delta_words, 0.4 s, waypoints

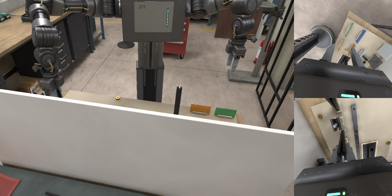R -403 617 787, 0 100 0, 20 0 98, 20. L 431 539 955, 0 100 0, 4 0 -100, 50. Base. Camera 1722, 1 62 79, 100 -1 0

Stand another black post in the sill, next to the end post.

R right 53 up 49 away 11 tipaway 0 close 20 L right 0 ccw 1 B500500500
